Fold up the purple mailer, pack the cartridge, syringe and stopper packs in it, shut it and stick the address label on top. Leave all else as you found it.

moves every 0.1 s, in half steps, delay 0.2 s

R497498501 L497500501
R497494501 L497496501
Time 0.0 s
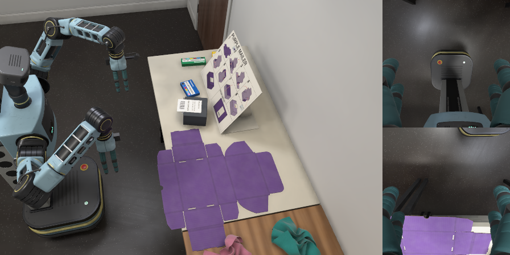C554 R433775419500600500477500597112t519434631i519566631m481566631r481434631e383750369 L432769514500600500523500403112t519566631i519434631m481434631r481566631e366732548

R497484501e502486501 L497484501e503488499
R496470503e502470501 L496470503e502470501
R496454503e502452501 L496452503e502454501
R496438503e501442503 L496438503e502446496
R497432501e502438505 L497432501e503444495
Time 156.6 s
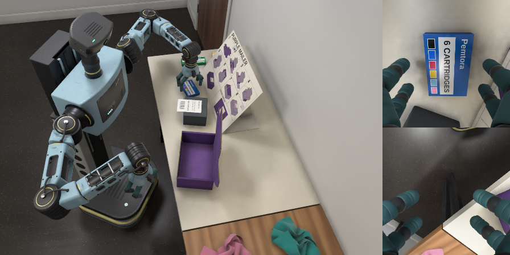C554 R466787393500600500553500584060t519462620i519538620m481538620r481462620e400754361 L510813551500600500591500541089t519552631i519448631m481448632r481552631e457760606

L501534503t500496500
L499536502t500496500i500505500r500496500
L500528500t500496500i500505500m500504500r500496500
L498516499t500496500i500505500r500496500
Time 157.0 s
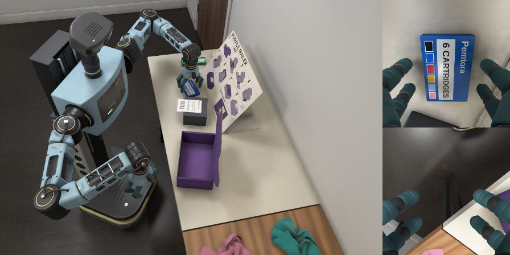C554 R466787393500600500553500584060t519462620i519538620m481538620r481462620e400754361 L510817551500600500591500541081t519549631i519452631m481451631r481549631e457760606

Lt500496500i500505500m500504500r500496500
L497502501t500496500i500505500m500504500r500496500
Lt500496500i500505500m500504500r500496500
Lt500495500i500505500m500504500r500496500
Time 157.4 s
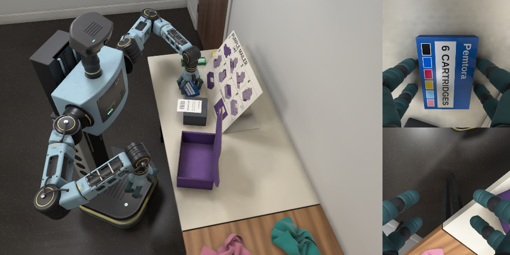C554 R466787393500600500553500584060t519462620i519538620m481538620r481462620e400754361 L510820551500600500591500541071t519544631i519457631m481454631r481545631e457760606

Lt500495500i500505500m500504500r500496500
Lt500499500i500505500m500504500r500496500
Lt500501500i500500499m500504500r500496500
Lm500504500r500500499
Lm500504500
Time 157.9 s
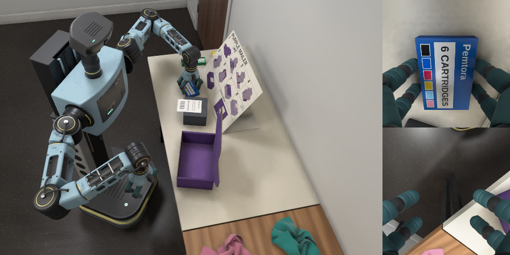C554 R466787393499600500553500584060t519462620i519538620m481538620r481462620e400754361 L510820551500600500591500541064t519540631i519461631m481459631r481541631e457760606

Lt500497500i500505501r500496500
L498494499t500491499i500514499m500513498r500486499
L498488499t500485498i500523497m500522496r500476497
L500468496t500484498i500525495m500525495r500474496
L501444489r500475496
L503416479
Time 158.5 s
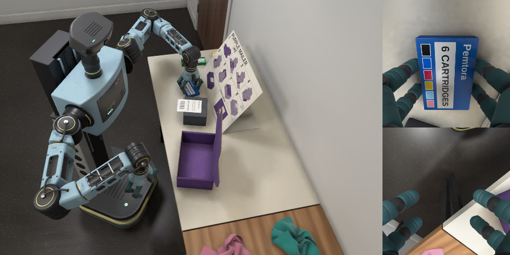C554 R466787393499600500553500584060t519462620i519538620m481538620r481462620e400754361 L510820551500600500591500541061t519539631i519462631m481462631r481539631e457760606

L504396469500502500500
L509394449500506500500
L515408423500512500500
L524430396500518500500
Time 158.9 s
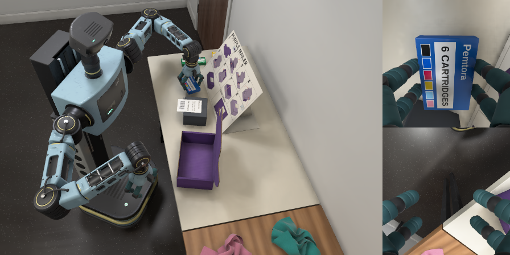C554 R466787393499600500553500584060t519462620i519538620m481538620r481462620e400754361 L511808549500600500591500541060t519539631i519462631m481462631r481539631e460758605

L529454372500524500500
L532472357500528500500e618420413
L533480349498530499500e613424395
L530484348498530499500e602430383
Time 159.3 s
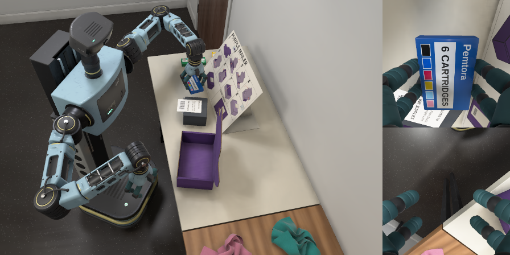C554 R466787393499600500553500584060t519462620i519538620m481538620r481462620e400754361 L515796534500600501595500533060t519539631i519462631m481462631r481539631e475749599

L520490345498530499500e590444375
L510496342498530499500e578456367
L499500342496530498500e566470365
L491502340496530498500e554478357
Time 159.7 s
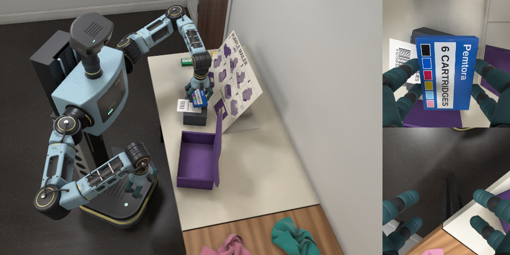C554 R466787393499600500553500584060t519462620i519538620m481538620r481462620e400754361 L520793509500600501599500516060t519539631i519462631m481462631r481539631e493737580

L487506340496528498500e541486356
L487504340496522498500e531492350
L486504342496514498500e518498349
L485506344496508498500e506506347
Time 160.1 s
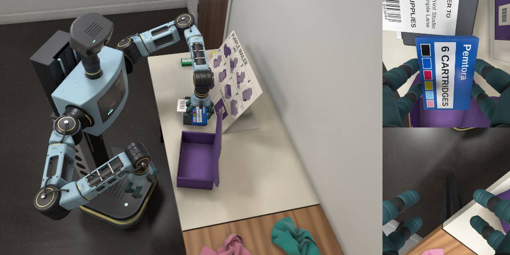C554 R466787393499600500553500584060t519462620i519538620m481538620r481462620e400754361 L520793483500600501600500499060t519539631i519462631m481462631r481539631e503733557

L485510348e492512352
L487522362e484522363
L490538384e481530384
L492558416
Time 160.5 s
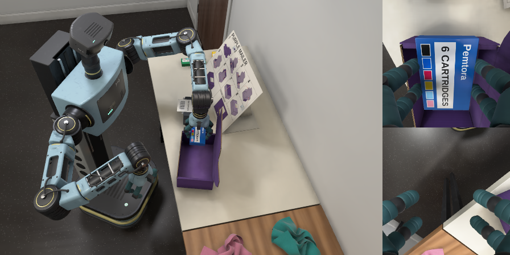C554 R466787393499600500553500584060t519462620i519538620m481538620r481462620e400754361 L518794457500600501600500493060t519539631i519462631m481462631r481539631e505733532

L494574448
L497584474
L500586491
L501580498
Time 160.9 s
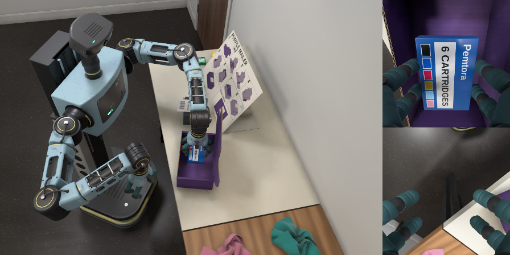C554 R466787393500600500554500584060t519462620i519538620m481538620r481462620e400754361 L517802441500600501600500493060t519539631i519462631m481462631r481539631e503738516

L501566503e501530489
L501548503
L498530504
hold
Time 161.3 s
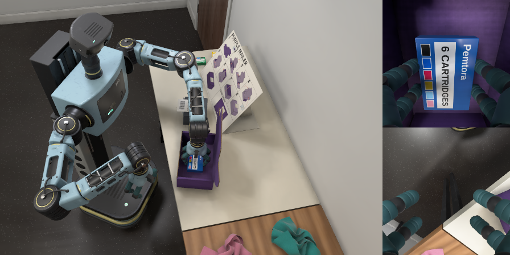C554 R466787393500600500553500584060t519462620i519538620m481538620r481462620e400754361 L517817439500600500600500493060t519539631i519462631m481462631r481539631e503746513

L498506504
hold
hold
L499498502
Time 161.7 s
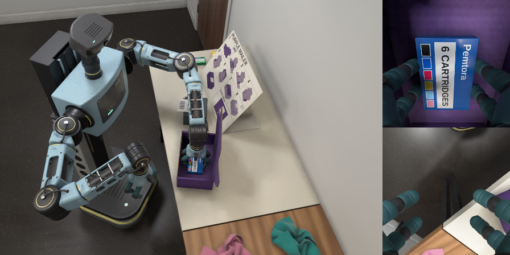C554 R466787393500600500553500584060t519462620i519538620m481538620r481462620e400754361 L517819439500600500600500493060t519539631i519462631m481462631r481539631e503746513

hold
hold
hold
L498498504
hold
hold
L500498504
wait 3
Lt500489499i500519497m500518497r500482497
Lt500496500i500506500m500506500r500494500
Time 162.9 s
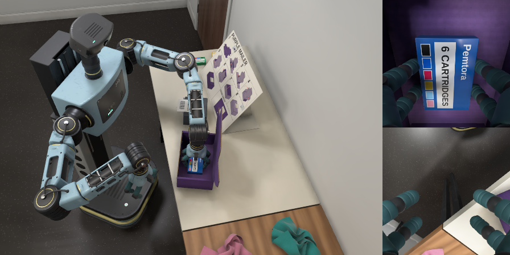C554 R466787393500600500553500584060t519462620i519538620m481538620r481462620e400754361 L517820440500600500600500493062t519539631i519462631m481462631r481540631e503746513

Lt500501500i500499500m500499500r500501500
Lt500503500i500497500m500497500r500503500
Lt500505500i500495500m500495500r500505500
Lt500507500i500492500m500492500r500507500
Lt500505500r500505500
Li500496500m500496500
hold
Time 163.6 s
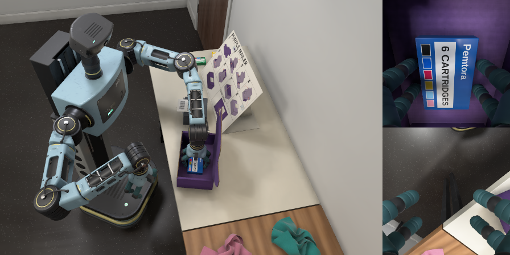C554 R466787393500600500553500584060t519462620i519538620m481538620r481462620e400754361 L517819440500600500600500493074t519545631i519456631m481456631r481545631e503746513

L499494502
L499488502
L499466502
L498444504
L499418506
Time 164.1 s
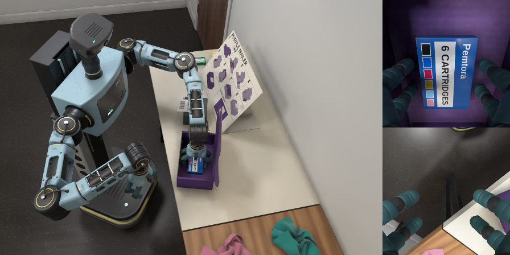C554 R466787393500600500553500584060t519462620i519538620m481538620r481462620e400754361 L517819440500600500600500493077t519547631i519453631m481454631r481547631e503746513

L501402512e497454514
L502402532e502450532
L505410558e508450553
L508430593e514458589
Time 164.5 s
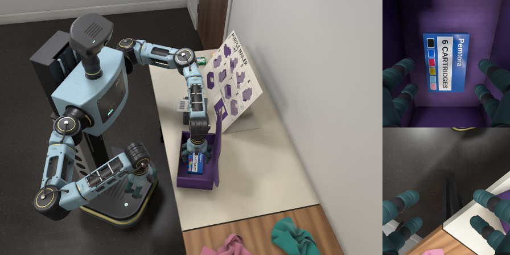C554 R466787393500600500553500584060t519462620i519538620m481538620r481462620e400754361 L517808440501600500600499493077t519547631i519453631m481454631r481547631e503741515

L508450622e515468614
L509472642e512480635
L508486653e504492642
L510494658e493500646
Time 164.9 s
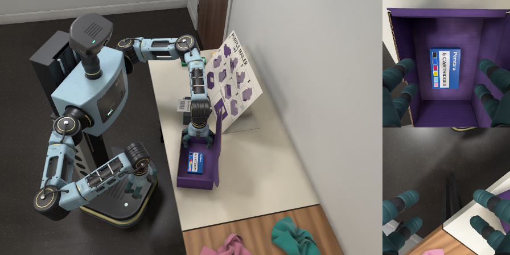C554 R466787393500600500553500584060t519462620i519538620m481538620r481462620e400754361 L518795452501600499600499493077t519547631i519453631m481454631r481547631e505733528

L509496660e482508647
L508496662e470516643
L506498661504498502500e458522642
L504498660504490502500e446524634
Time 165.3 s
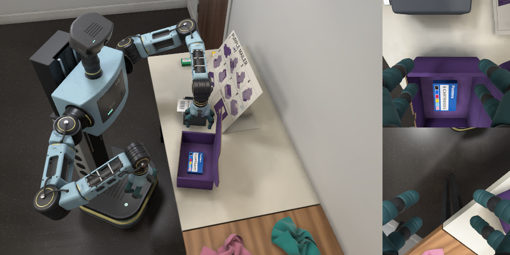C554 R466787393500600500554500584060t519462620i519538620m481538620r481462620e400754361 L520793477501600499600499493077t519547631i519453631m481454631r481547631e504732553

L500500660504478502500
L492500658502458501500
L485502659501438503500
L478504659501422503500
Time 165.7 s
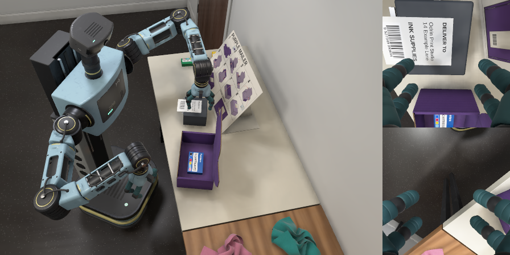C554 R466787393500600500553500585060t519462620i519538620m481538620r481462620e400754361 L521792503501600499600499497077t519547631i519453631m481454631r481547631e496736576

L477504658503414504500
L475504657504410502500
L475504657504410502500
L475504657504410502500
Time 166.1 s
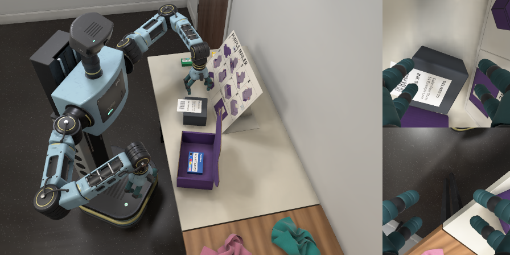C554 R466787393500600500553500585060t519462620i519538620m481538620r481462620e400754361 L518793529501600498594500535077t519547631i519453631m481454631r481547631e480746595

L475504657503410504500e389570537
L476506655503408504500e394550526
L479506657503408504500e396522521
L490504658504408502500e408492515
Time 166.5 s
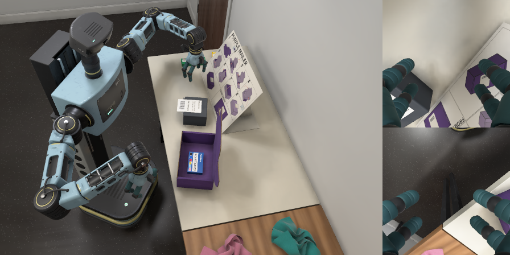C554 R466787393500600500553500584060t519462620i519538620m481538620r481462620e400754361 L515793554501600499565500576077t519547631i519453631m481454631r481547631e460758605

L499502657504410502500e423468512
L507510646504420502500
L509526631504432502500
L511552605504454500500
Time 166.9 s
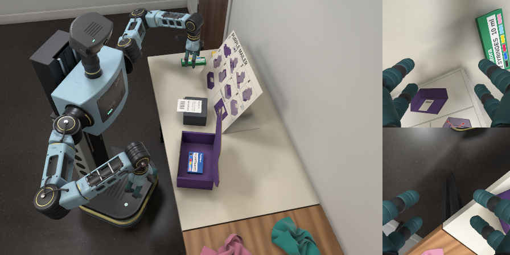C554 R466787393500600500553500584060t519462620i519538620m481538620r481462620e400754361 L513794579500600498519501598077t519547631i519453631m481454631r481547631e445760608

L508572580503472499500
L503582553
L501580534
L500562518
